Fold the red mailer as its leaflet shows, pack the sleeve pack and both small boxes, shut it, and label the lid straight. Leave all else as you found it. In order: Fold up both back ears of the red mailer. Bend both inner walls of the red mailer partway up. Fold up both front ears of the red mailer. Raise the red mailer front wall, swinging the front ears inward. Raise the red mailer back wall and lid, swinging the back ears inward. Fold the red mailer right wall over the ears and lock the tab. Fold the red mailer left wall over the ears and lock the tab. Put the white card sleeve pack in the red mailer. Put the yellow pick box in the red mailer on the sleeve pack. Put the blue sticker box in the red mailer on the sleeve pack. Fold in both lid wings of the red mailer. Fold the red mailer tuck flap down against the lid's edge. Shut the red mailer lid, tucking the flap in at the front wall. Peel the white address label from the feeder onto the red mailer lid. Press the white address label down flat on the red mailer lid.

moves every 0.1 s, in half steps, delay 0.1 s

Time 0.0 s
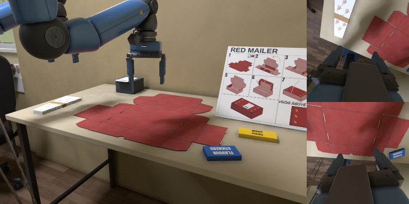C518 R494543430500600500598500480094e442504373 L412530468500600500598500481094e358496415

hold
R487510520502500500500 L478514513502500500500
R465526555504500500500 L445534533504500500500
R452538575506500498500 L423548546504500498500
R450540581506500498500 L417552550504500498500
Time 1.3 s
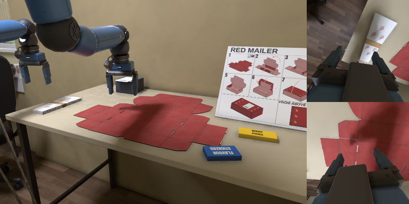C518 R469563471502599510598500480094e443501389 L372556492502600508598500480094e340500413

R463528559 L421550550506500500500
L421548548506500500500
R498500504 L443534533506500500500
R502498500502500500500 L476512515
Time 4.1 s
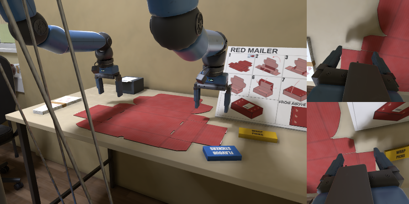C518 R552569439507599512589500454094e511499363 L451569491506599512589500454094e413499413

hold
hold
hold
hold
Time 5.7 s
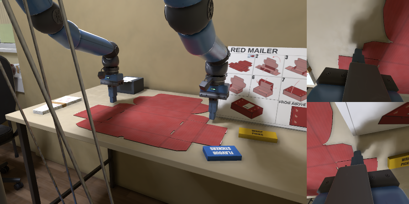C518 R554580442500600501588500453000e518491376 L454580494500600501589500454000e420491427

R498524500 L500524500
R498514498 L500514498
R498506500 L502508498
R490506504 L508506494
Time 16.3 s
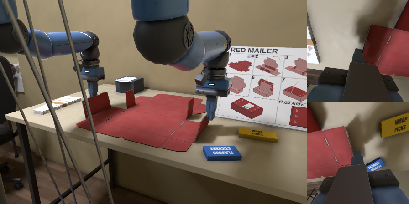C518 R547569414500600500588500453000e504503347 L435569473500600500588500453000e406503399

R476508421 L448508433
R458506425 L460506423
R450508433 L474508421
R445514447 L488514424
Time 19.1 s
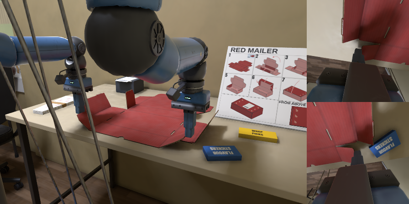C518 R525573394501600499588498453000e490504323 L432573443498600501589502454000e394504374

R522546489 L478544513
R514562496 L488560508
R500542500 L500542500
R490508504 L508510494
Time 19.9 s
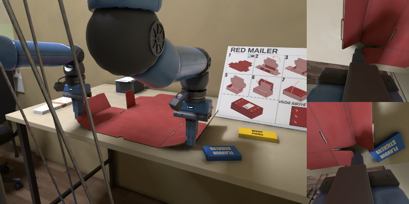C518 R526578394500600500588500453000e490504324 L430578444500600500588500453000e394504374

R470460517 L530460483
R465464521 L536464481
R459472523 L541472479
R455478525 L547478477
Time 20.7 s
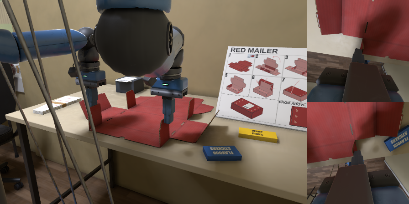C518 R511566402501600500588499453000e493504324 L446566435499600500588501453000e393504377

R457526523 L543526477
R462534519 L537532479
R468538515 L530538483
R476538513 L522540489
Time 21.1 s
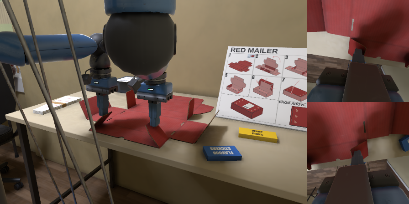C518 R499572407501600500588499453000e495504328 L457572430499600500589501453000e395504380

R484538508 L514538492
R492534504 L510532496
R496518502 L504518498
R498498500 L502498500
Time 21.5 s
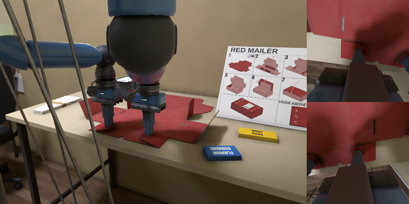C518 R496580409500600500588500453000e495504331 L461580428499600500588501453000e397504382

R500460500 L500460500
R500418504500500500540 L498418500500502500500
R498410520502500500540 L492410496502510500500
R495428542502500500540 L484426490502522500500
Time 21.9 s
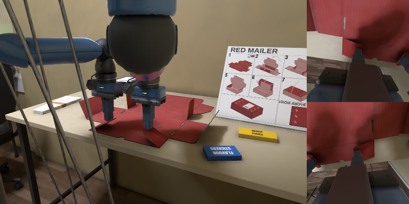C518 R496571410500600500588500453000e495504330 L461571428500600500588500453000e396504381

R494464572502500498540 L476456489504542502500
R492498596504500498540 L474482489508556504500
R491522602504500498540 L470496487510562504500
R488536596504500498540 L470500485510566504500
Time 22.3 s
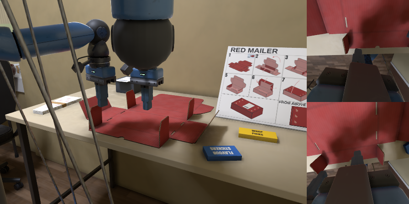C518 R495562421501600502588500453000e495504343 L457561426500600503575503434000e391504378

R486556578504500498540 L468500483508566504500
R485570556504500498540 L468500481508564504500
R491548530502500500540 L470500483510564502500
R496516508502500500540 L474504485510564502500
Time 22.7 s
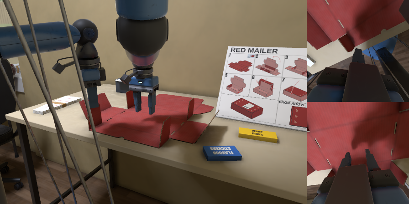C518 R492574442503600504588499453053e494500361 L450561422501599511529511405000e381502373

R500502500 L474512489508564504500
L474522495508564504500
L478546507510564502500
L482562516508560502500
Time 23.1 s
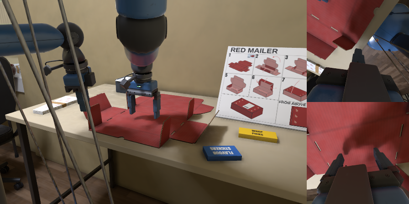C518 R491577443503600505588500453093e494500363 L444563419506598517481517403000e373499367

L488542512506536502500
L496514504
L500500500500502500500
R500500498
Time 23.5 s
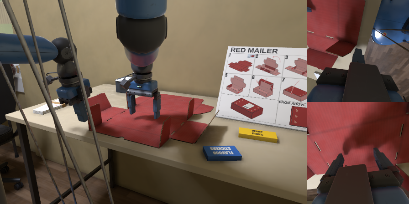C518 R491577443503600505588500453093e494500363 L441572422510598519455521413000e373498364

hold
R500502500
R502516498 L502500500
R504530498 L504500500
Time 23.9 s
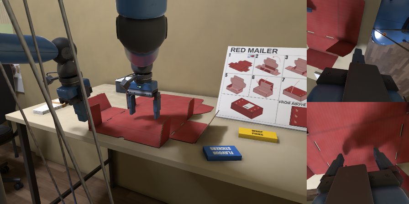C518 R491577443503600505588500453093e494500362 L441572422510598518454521413000e373498364

R504536498 L504500502
R502534500 L504500506
R500522500 L504500508
L506502512
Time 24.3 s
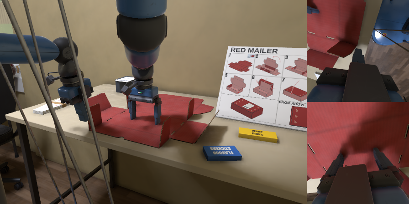C518 R492582443503600505588500453093e494499364 L442572422510598519454521414000e374498364

L508502516
L508500516
R500522498500500500500 L508490518
L513480524500502500500
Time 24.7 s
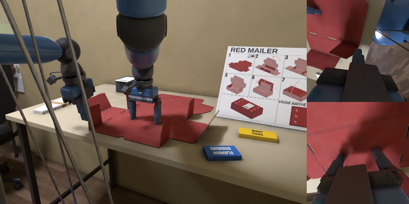C518 R492582443503600505588500453093e494499365 L443572424510598518454521413000e376499365

R500522498500500500500 L515474530
L519474536498500502500
R502502504 L500504504500500500500
hold
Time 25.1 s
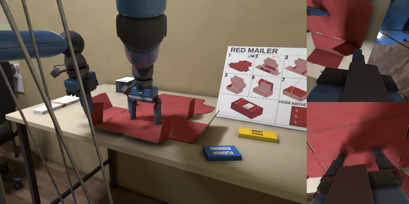C518 R492582443503600505588500453093e494499365 L445567428509598517454519413000e380501367

hold
R500502500 L502496500500500500500
hold
hold
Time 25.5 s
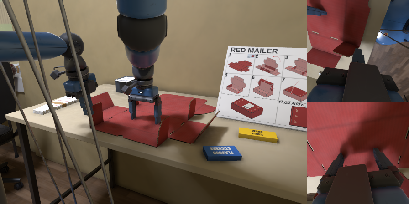C518 R492582444502600504588500453093e494499365 L445569427509598517454520414000e378500366

hold
R502492502500506500500 L494508498500502500500
R504484502500510500500 L488514494500506500500
R502486502 L486516492502506500500
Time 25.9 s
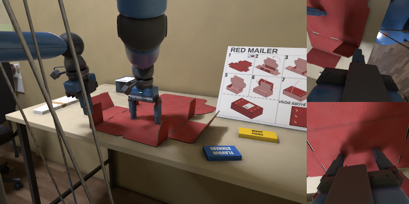C518 R492582444503600504587500452093e494499365 L444569427509598517453520414000e378500366

R500494500500502500500 L486514494502506498500
L492508496
R500500502
hold
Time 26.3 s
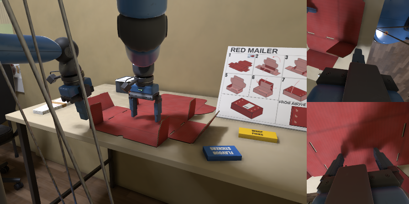C518 R492580444503600504586500449093e494499364 L442572426511598518450521416000e376499363

hold
R502516500 L502500504
R502530500 L506498508502498502500
R502522500 L506498508
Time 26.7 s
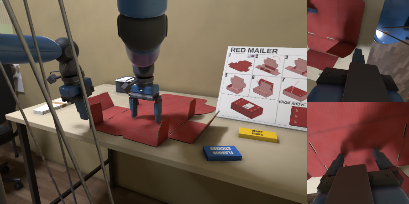C518 R492581444503600504586500449093e494499365 L442572426511598518450521416000e377499364

L504500508
L504500510
L506500512
L508492516
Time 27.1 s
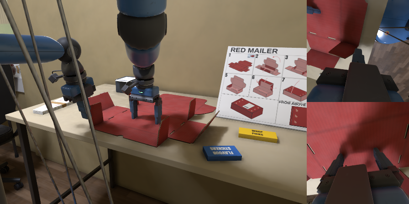C518 R493582444503600504586500449093e494498366 L443572427510598519450521416000e378500365

L513482522
L519476530498500500500
L521476535496500500500
L525478539496500500500
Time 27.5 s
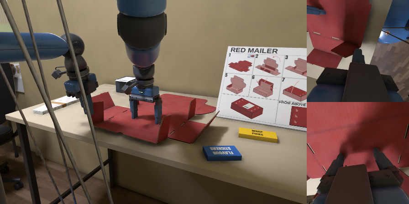C518 R493582445503600505586500449093e494498367 L445568430509598517450520415000e381501367

L525482541496500502500
L527484545496500504500
L529490547494500504500
L529500549494500502500
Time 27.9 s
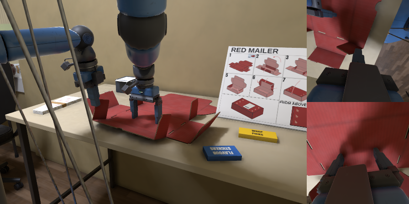C518 R493582445503600505586500448093e494498367 L449564438507599514450515415000e389503373

L527508547492500502500
L523518543492502504500
L521526537492502506500
L513534528490500506500
